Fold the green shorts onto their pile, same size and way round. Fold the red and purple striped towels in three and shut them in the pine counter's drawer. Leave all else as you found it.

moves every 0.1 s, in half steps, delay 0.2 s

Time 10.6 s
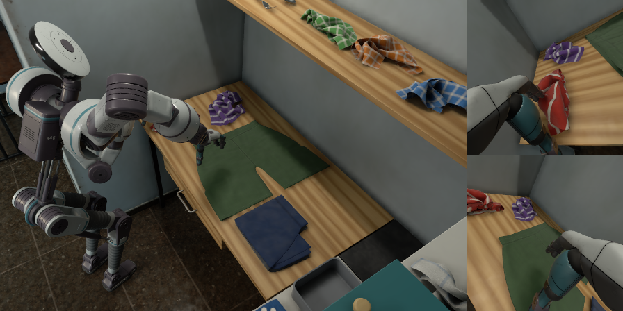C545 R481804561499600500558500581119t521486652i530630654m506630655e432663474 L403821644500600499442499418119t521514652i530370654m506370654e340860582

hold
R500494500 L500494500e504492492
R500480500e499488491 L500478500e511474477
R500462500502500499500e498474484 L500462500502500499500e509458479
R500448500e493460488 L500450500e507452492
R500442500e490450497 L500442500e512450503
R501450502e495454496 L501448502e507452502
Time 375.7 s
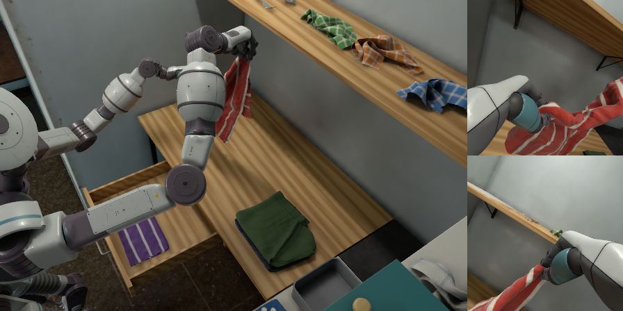C545 R517678565538586534566449555000t522553654i533565656m507560653e476708433 L471757610567549445432511427000t523446651i530428655m506432652e334796575

L511520482t501489495i500512495m500498500
R500500500 L505506494497500500500t499511501i500495499m499486502
L502500499t499526503i500483500m499480503
Lt499529503i500480500m500482502
Lt499520501i500486500m500489500
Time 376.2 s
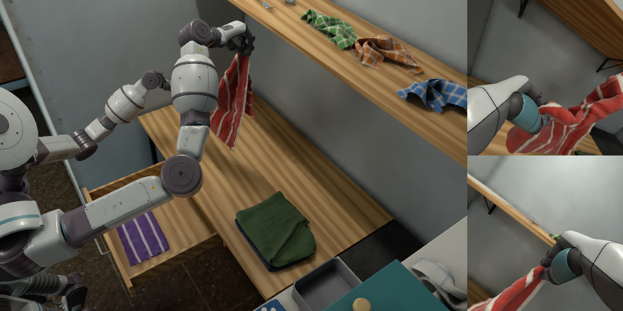C545 R515676567545585528564447555000t522553654i533565656m507560653e473704437 L475763604570542442433507426004t522451651i530427654m506424653e335804569

Lt500507500i500495500m500496500
hold
R500500500
hold
hold
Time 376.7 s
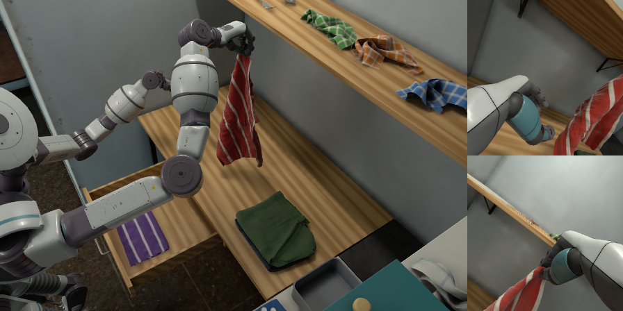C545 R515676567545585529564447555000t522553654i533565656m507560653e474704437 L475763604569542442433507426045t522475653i530409655m506410654e335804569

hold
hold
hold
hold
hold
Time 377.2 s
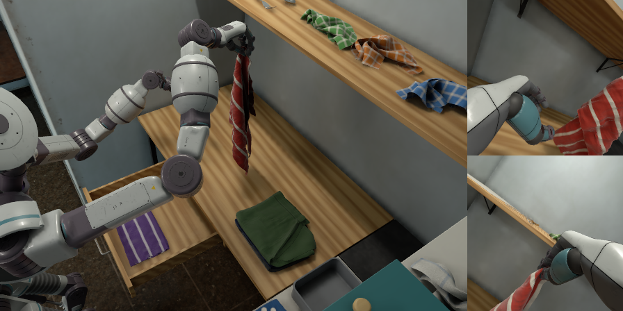C545 R515676567545585529564447555000t522553654i533565656m507560653e473704437 L475763604569542442433507426045t522475653i530409655m506410655e335804569

hold
hold
R502500499 L502500499
hold
hold
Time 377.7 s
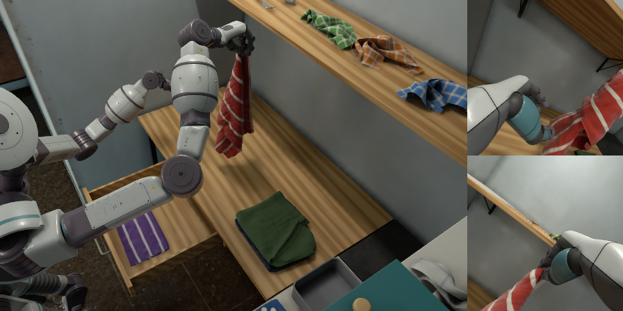C545 R515676567545585529564447555000t522553654i533565656m507560653e473704437 L475763604569542442433507426045t522475653i530409655m506410654e335804569

hold
hold
hold
L494500502497500500500t500499500i500502500m500501500
L488500504496498498500
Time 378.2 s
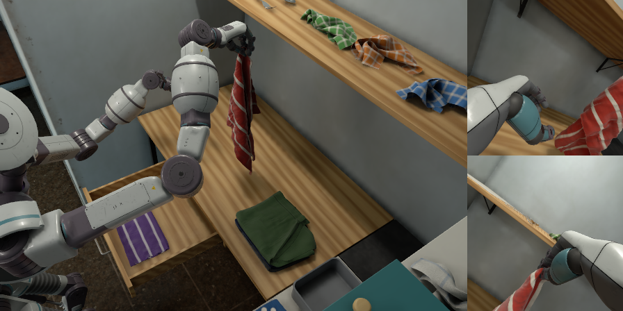C545 R516676567545585529564447555000t522553654i533565656m507560653e474704437 L475763604569542442433507426045t522475653i530409655m506410655e335804569

L481500509493498498500
L477498509493498498500
L475496510492498496500
L475498510490496497500e478506501
L475500510490496497500
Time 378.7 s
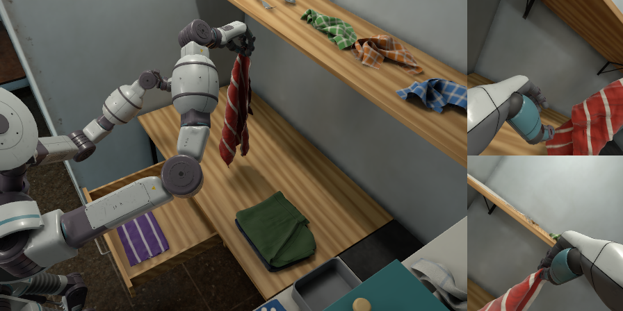C545 R516676567545585529564447555000t522553654i533565656m507560653e474704437 L471762606571538441435505424042t522474653i530411655m506411654e332806568

L477498512492498496500
L480500510493498498500
L485500506494498499500
hold
hold
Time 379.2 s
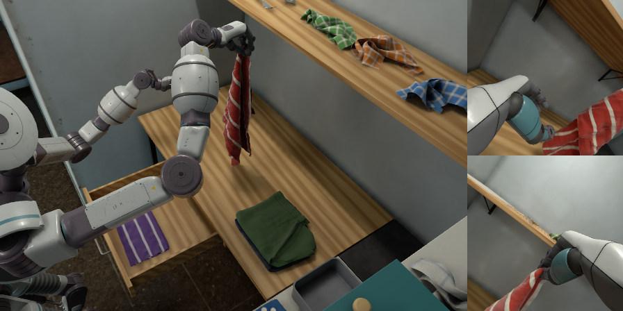C545 R516676567545585529564447555000t522553654i533565656m507560653e474704437 L465762609574532440437501422042t522474653i530411655m506411654e327808568

hold
hold
hold
hold
hold
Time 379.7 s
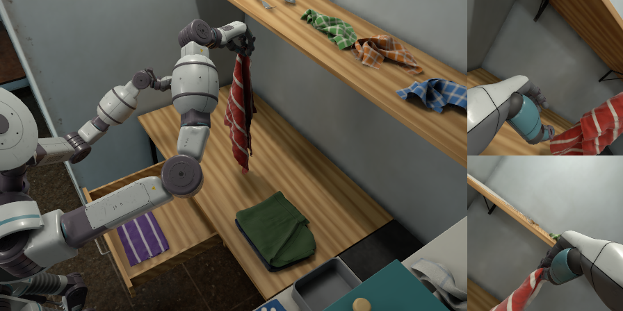C545 R516676567545585529564447555000t522553654i533565656m507560653e474704437 L464762609574531440437500422042t522474653i530411655m506411654e326808568

hold
hold
hold
hold
hold
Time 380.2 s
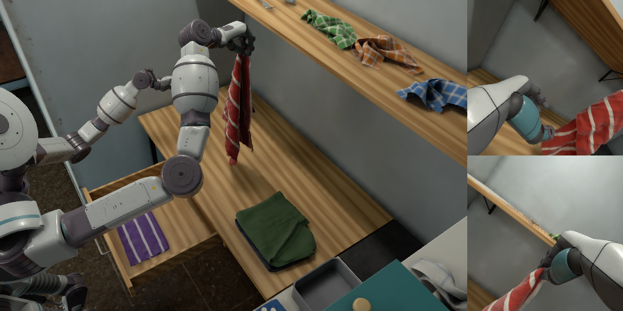C545 R516676567545585529564447555000t522553654i533565656m507560653e474704437 L464762609574531440437500422042t522474653i530411655m506411654e326808568

hold
hold
hold
hold
hold
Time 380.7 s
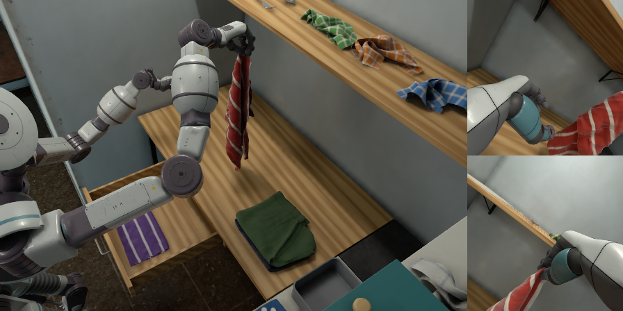C545 R516676567545585529564447555000t522553654i533565656m507560653e474704437 L464762609574531440437500422042t522474653i530411655m506411654e326808568

hold
hold
hold
hold
hold
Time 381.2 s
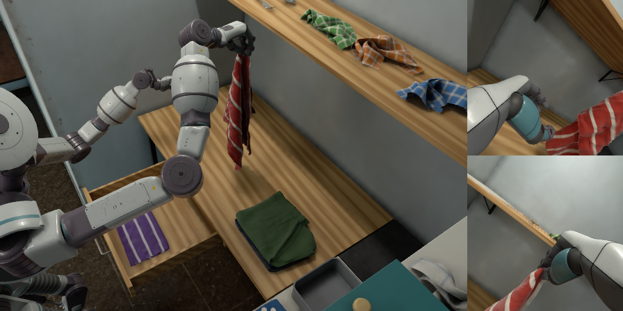C545 R516676567545585529564447555000t522553654i533565656m507560653e474704437 L464762609574531440437500422042t522474653i530411655m506411654e326808568

hold
hold
hold
hold
hold
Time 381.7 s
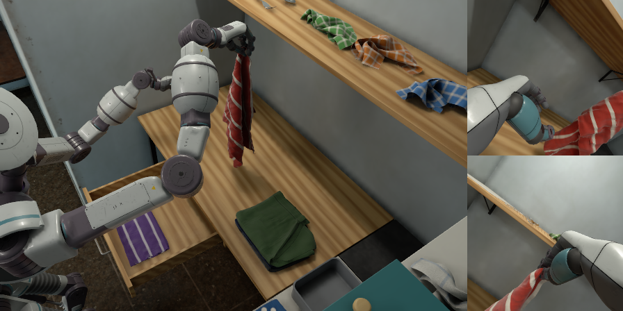C545 R516676567545585529564447555000t522553654i533565656m507560653e474704437 L464762609574531440437500422042t522474653i530411655m506411654e326808568

hold
hold
hold
hold
hold
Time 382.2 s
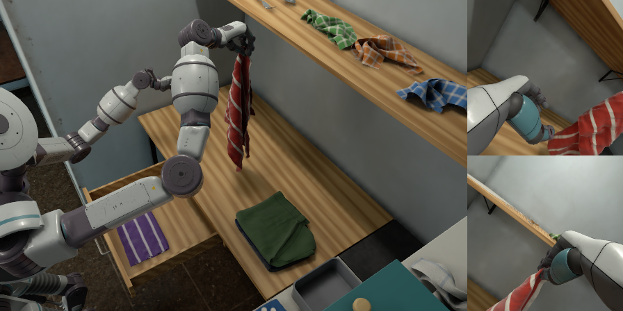C545 R516676567545585529564447555000t522553654i533565656m507560653e474704437 L464762609574531440437500422042t522474653i530411655m506411654e326808568

hold
hold
hold
hold
hold
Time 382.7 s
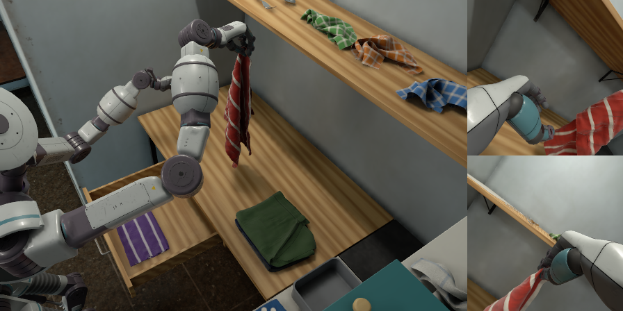C545 R516676567545585529564447555000t522553654i533565656m507560653e474704437 L464762609574531440437500422042t522474653i530411655m506411654e326808568

hold
hold
hold
hold
hold
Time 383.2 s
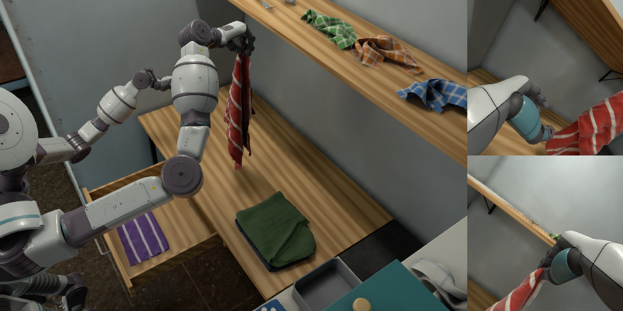C545 R516676567545585529564447555000t522553654i533565656m507560653e474704437 L464762609574531440437500422042t522474653i530411655m506411654e326808568

hold
hold
hold
hold
hold
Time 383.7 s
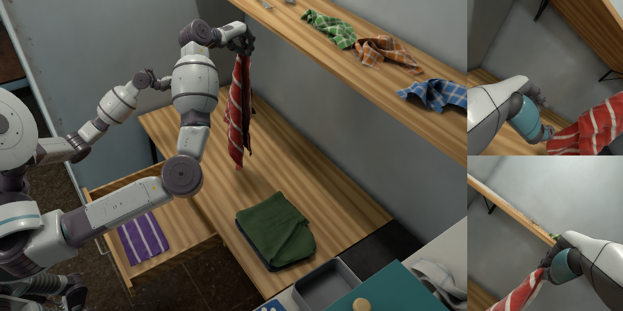C545 R516676567545585529564447555000t522553654i533565656m507560653e474704437 L464762609574531440437500422042t522474653i530411655m506411654e326808568

hold
hold
hold
hold
hold
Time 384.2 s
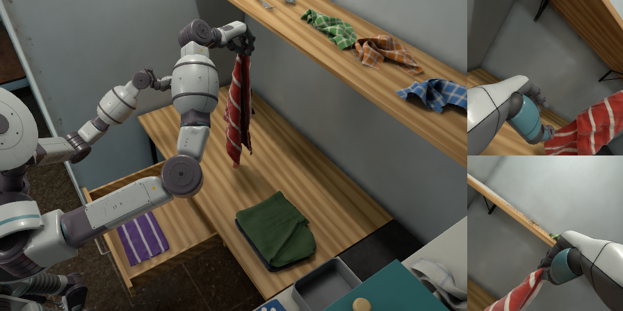C545 R516676567545585529564447555000t522553654i533565656m507560653e474704437 L464762609574531440437500422042t522474653i530411655m506411654e326808568

hold
hold
hold
hold
hold
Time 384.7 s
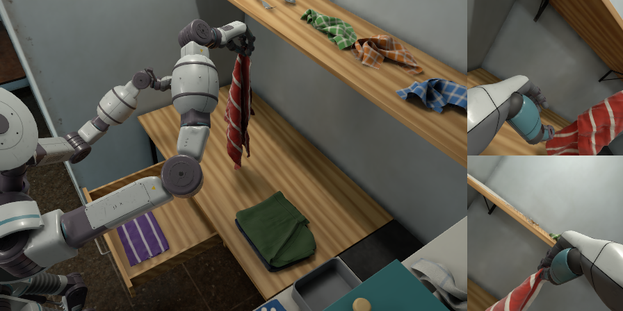C545 R516676567545585529564447555000t522553654i533565656m507560653e474704437 L464762609574531440437500422042t522474653i530411655m506411654e326808568

hold
hold
hold
hold
hold
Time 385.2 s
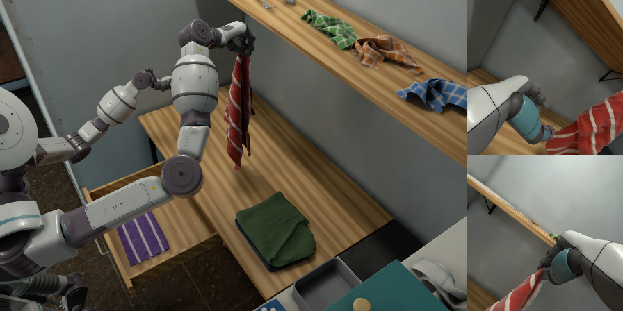C545 R516676567545585529564447555000t522553654i533565656m507560653e474704437 L464762609574531440437500422042t522474653i530411655m506411654e326808568

hold
hold
hold
hold
hold
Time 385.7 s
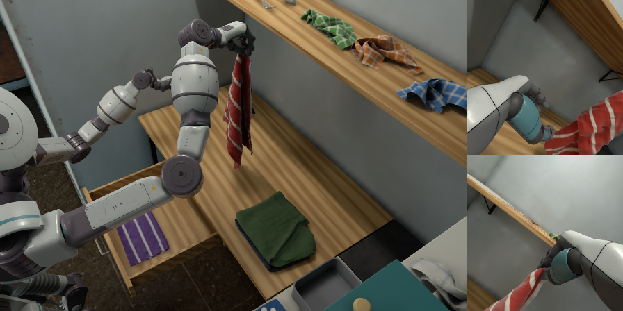C545 R516676567545585529564447555000t522553654i533565656m507560653e474704437 L464762609574531440437500422042t522474653i530411655m506411654e326808568

hold
hold
hold
hold
hold
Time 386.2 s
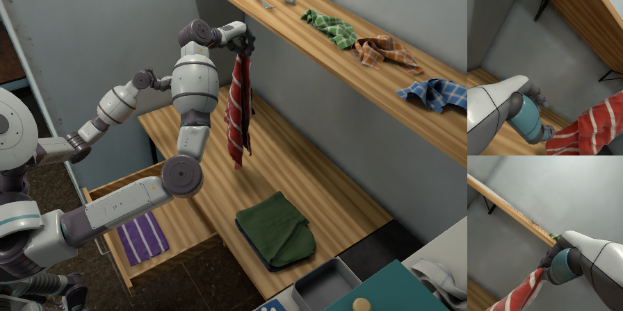C545 R516676567545585529564447555000t522553654i533565656m507560653e474704437 L464762609574531440437500422042t522474653i530411655m506411654e326808568

hold
hold
hold
hold
hold
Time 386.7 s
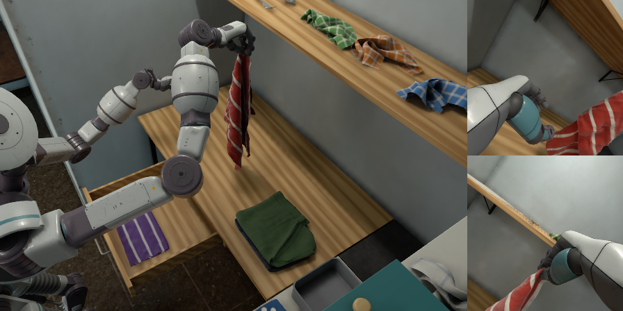C545 R516676567545585529564447555000t522553654i533565656m507560653e474704437 L464762609574531440437500422042t522474653i530411655m506411654e326808568

hold
hold
hold
hold
hold
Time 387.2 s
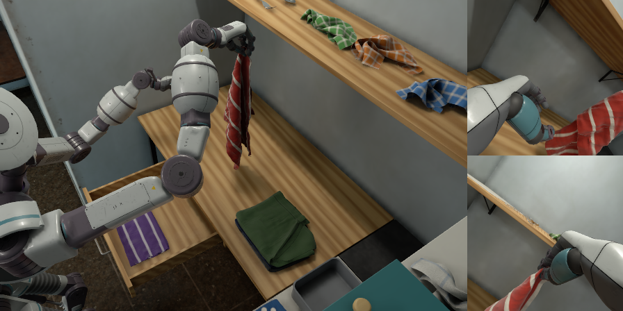C545 R516676567545585529564447555000t522553654i533565656m507560653e474704437 L464762609574531440437500422042t522474653i530411655m506411654e326808568

hold
hold
hold
hold
hold
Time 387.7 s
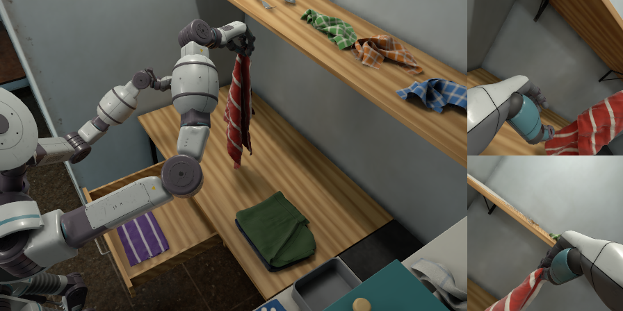C545 R516676567545585529564447555000t522553654i533565656m507560653e474704437 L464762609574531440437500422042t522474653i530411655m506411654e326808568

hold
hold
hold
hold
hold
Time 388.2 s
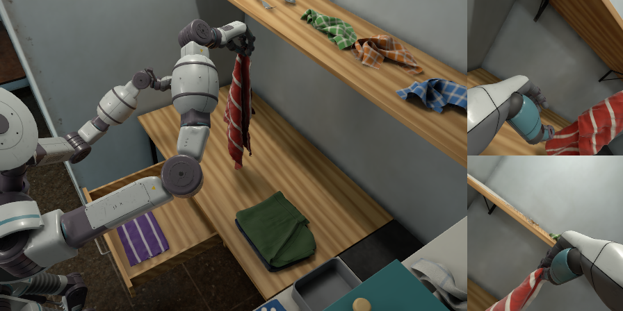C545 R516676567545585529564447555000t522553654i533565656m507560653e474704437 L464762609574531440437500422042t522474653i530411655m506411654e326808568

hold
hold
hold
hold
hold
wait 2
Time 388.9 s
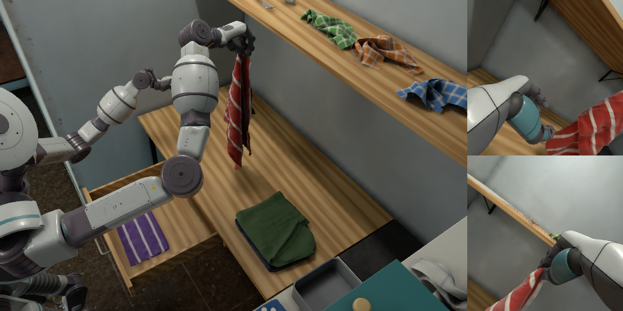C545 R516676567545585529564447555000t522553654i533565656m507560653e474704437 L464762609574531440437500422042t522474653i530411655m506411654e326808568

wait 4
R498500497496494498500
R495500496495488496500
R492500496494480495500 L500500500
R489502495492476496500
R489502495491474494500e510502476
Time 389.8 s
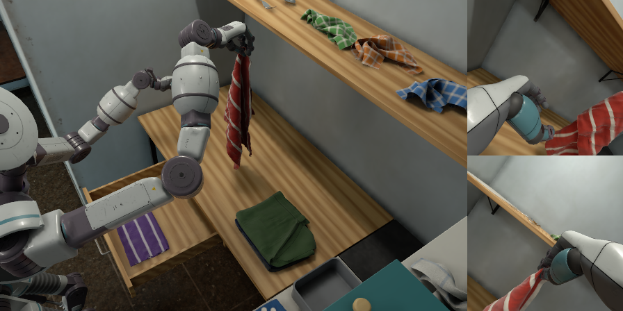C545 R515676567545584529561447559000t522553653i533565656m507560653e474704436 L464762609574531440437500422042t522474653i530411655m506411654e326808568

R489500495491472494500
R488500494491472494500
R488502497491474494500
R489502495491474494500
R489500495492474496500
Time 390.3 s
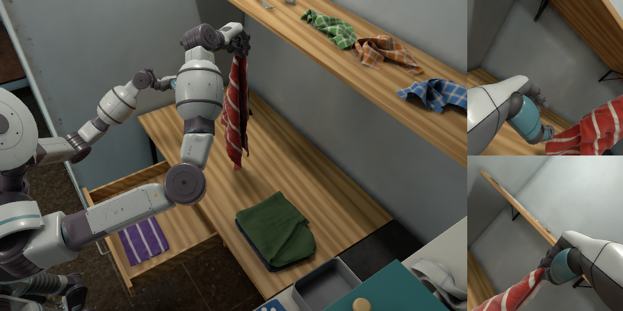C545 R512677566543584532541450576000t521553653i533564656m507561654e477706430 L464762609574531440437500422042t522474653i530411655m506411654e326808568

R489500495492474496500
R488500497492472493500
R488502497494472492500
R489502495494474492500
R489502495494474492500
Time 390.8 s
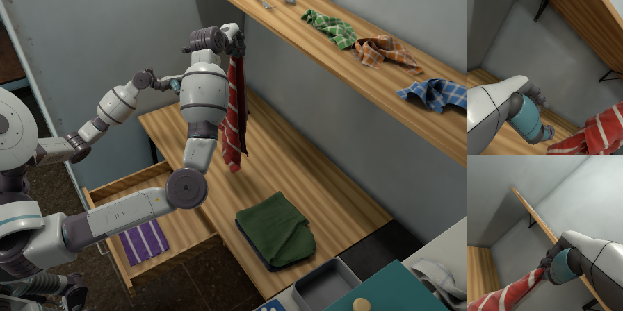C545 R509677565539585536518455587000t520553653i533564655m507562654e478707428 L464762609574531440437500422042t522474653i530411655m506411654e326808568

R489502495496474491500
R489504495496474491500
R488502494494474492500
R488502497494472492500e500498503
R488502497496472491500
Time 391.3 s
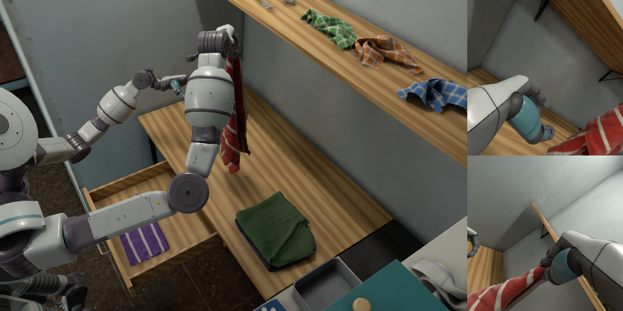C545 R506678564538583541495458591000t520553653i533563655m507562654e479710427 L464762609574531440437500422042t522474653i530411655m506411654e326808568

R489502495496474491500i496479490
R489500495497474490500
R488502497497474490500
R488504494499474491500
R488504494500474490500
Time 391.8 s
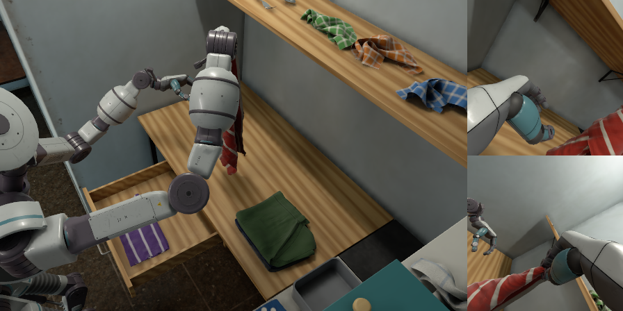C545 R502678563534581547466464587000t518554653i530563655m507564655e478711428 L464762609574531440437500422042t522474653i530411655m506411654e327808568

R489504495500474490500
R488502497500472490500
R488502497500472490500
R489502495499474488500
R489502495499474488500
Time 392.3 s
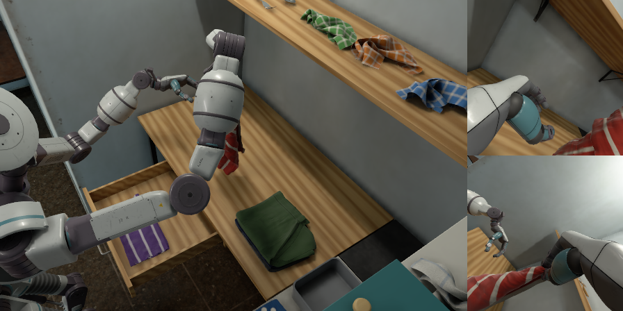C545 R498679562529578555442468575000t517553653i530562655m507564655e478714430 L465762609574531440437500422042t522474653i530411655m506411654e327808568

R489502495500474490500
R489504495501474492500
R491504494503474490500e495498511
R489502495503474490500e494496509
R489502495506474491500e495500514
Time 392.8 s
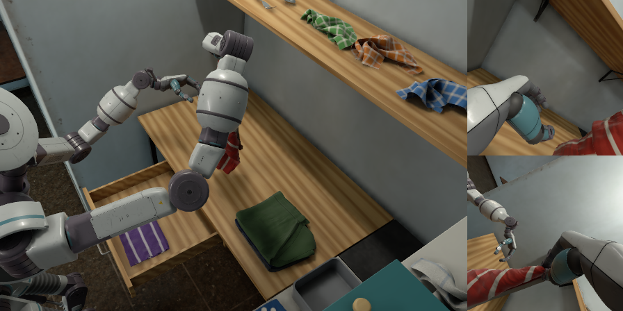C545 R495679561523576561425474560000t517553653i530561654m507565655e477715434 L464762609574531440437500422042t522474653i530411655m506411654e327808568

R489506495506472491500e495500516
R490502497504472492500
R490502497503474490500m500486493
R489502495505474489500
R489502495506474491500
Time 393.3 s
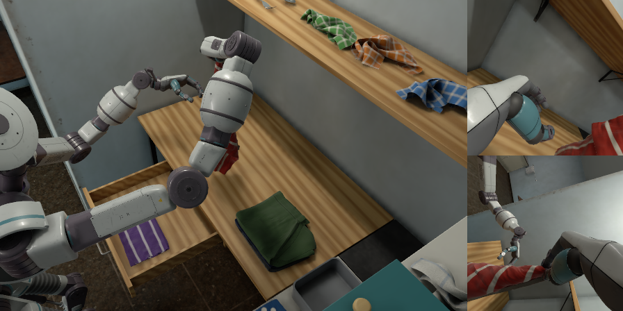C545 R492680560512570570409480536000t516553653i530561654m507565656e475714438 L464762609574531440437500422042t522474653i530411655m506411654e326808568

R492502496504480492500
R496502498501484494500
R497500500500490497500
hold
hold
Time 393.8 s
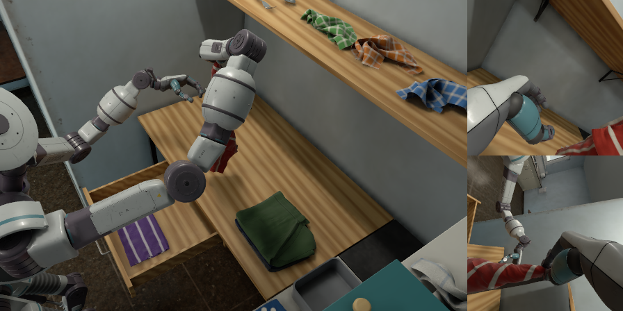C545 R489680559502567574402486516000t516553653i529560654m507565656e473713442 L464762609574531440437500422042t522474653i530411655m506411654e326808568

hold
hold
hold
hold
hold
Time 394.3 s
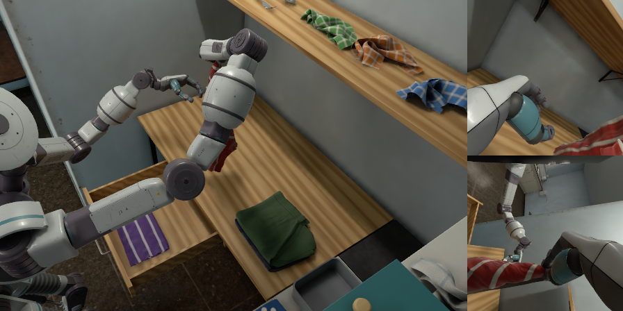C545 R489680559501567575402486514000t515553653i529560654m507565656e473712443 L464762609574531440437500422042t522474653i530411655m506411654e326808568

hold
hold
hold
hold
hold
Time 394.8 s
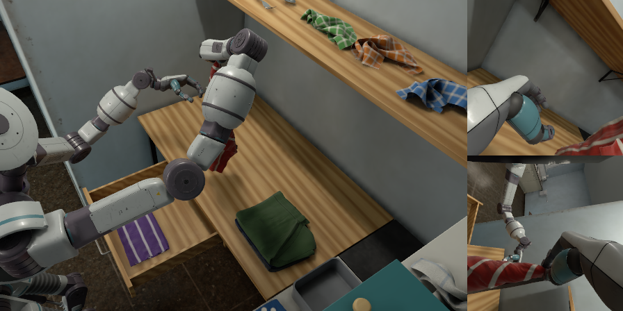C545 R489680559501567575402486514000t515553653i529560654m507565656e473712443 L464762609574531440437500422042t522474653i530411655m506411654e326808568

hold
hold
hold
hold
hold
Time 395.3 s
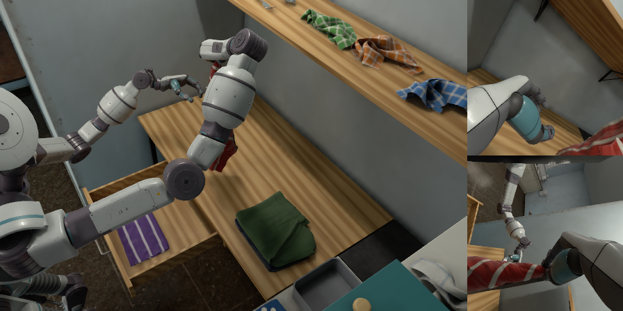C545 R489680559501567575402486514000t515553653i529560654m507565656e473712443 L464762609574531440437500422042t522474653i530411655m506411654e326808568

hold
hold
hold
hold
hold
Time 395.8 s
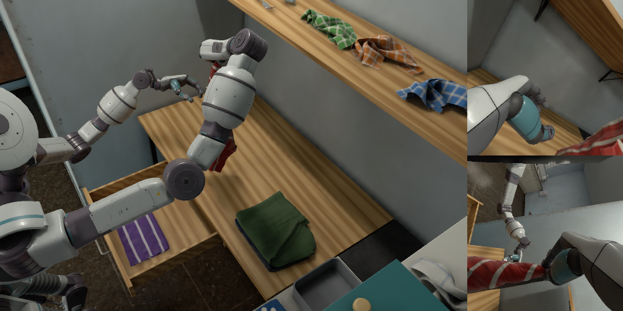C545 R489680559501567575402486514000t515553653i529560654m507565656e473712443 L464762609574531440437500422042t522474653i530411655m506411654e326808568

hold
hold
hold
hold
hold
